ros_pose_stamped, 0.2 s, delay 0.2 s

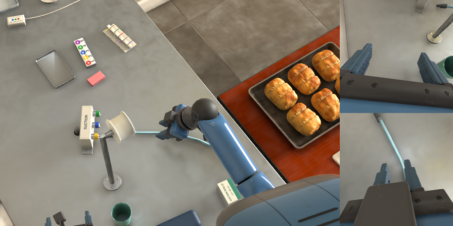R 654 -26 883, 37 41 -83, 81 -59 7, 33. L 471 328 928, 76 -9 -65, -18 -98 -7, 94. Base. Camera -101 271 2426, 45 -19 -87, -38 -92 0
right_pose: {position: {x: 0.6543, y: -0.0259, z: 0.8826}, orientation: {x: -0.849, y: -0.443, z: -0.270, w: 0.101}}
right_gripper: {position: 0.0334}
left_pose: {position: {x: 0.4708, y: 0.3285, z: 0.9276}, orientation: {x: 0.902, y: -0.099, z: 0.419, w: 0.005}}
left_gripper: {position: 0.0940}
base: {forward: 0.0000, left: 0.0000, turn_left: 0.000}

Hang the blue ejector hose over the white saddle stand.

right_pose: {position: {x: 0.6213, y: -0.0934, z: 0.8782}, orientation: {x: -0.880, y: -0.386, z: -0.256, w: 0.107}}
left_pose: {position: {x: 0.4706, y: 0.3285, z: 0.9277}, orientation: {x: 0.902, y: -0.099, z: 0.420, w: 0.004}}
